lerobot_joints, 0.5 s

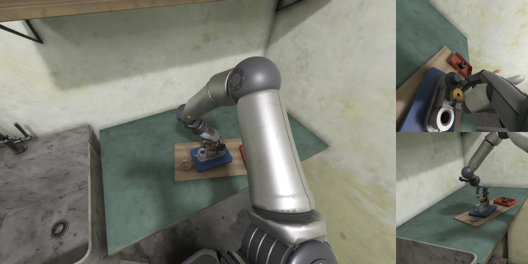R joints 128 22 11 93 123 73 -23, 450 -298 102, 0 0 -100, -59 -81 0, 21, tips 13 20 105, 20 54 105, 5 54 105, -8 36 47. Torso joints 775. Base. Head -30 48. Camera 120 -41 647, 58 -33 -74, -50 -87 0
{"j1.pos": 128.0, "j2.pos": 21.7, "j3.pos": 10.7, "j4.pos": 93.3, "j5.pos": 123.1, "j6.pos": 72.9, "j7.pos": -23.4, "grip.pos": 26, "thumb_x.pos": 12.8, "thumb_y.pos": 20.4, "thumb_z.pos": 104.5, "index_x.pos": 19.7, "index_y.pos": 53.5, "index_z.pos": 105.4, "middle_x.pos": 5.4, "middle_y.pos": 53.8, "middle_z.pos": 105.0, "ring_x.pos": -8.2, "ring_y.pos": 36.1, "ring_z.pos": 46.8, "t1.pos": 775.5, "forward.pos": 0.0, "left.pos": 0.0, "turn_left.pos": 0.0, "pan.pos": -30.0, "tilt.pos": 48.1}

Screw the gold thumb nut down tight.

{"j1.pos": 126.4, "j2.pos": 21.7, "j3.pos": 11.4, "j4.pos": 89.9, "j5.pos": 126.6, "j6.pos": 75.5, "j7.pos": -21.1, "grip.pos": 7, "thumb_x.pos": 14.6, "thumb_y.pos": 33.6, "thumb_z.pos": 101.3, "index_x.pos": 18.9, "index_y.pos": 47.6, "index_z.pos": 103.6, "middle_x.pos": 5.2, "middle_y.pos": 48.0, "middle_z.pos": 102.8, "ring_x.pos": -8.2, "ring_y.pos": 35.7, "ring_z.pos": 47.1, "t1.pos": 775.5, "forward.pos": -0.1, "left.pos": -0.1, "turn_left.pos": 0.0, "pan.pos": -29.9, "tilt.pos": 48.1}
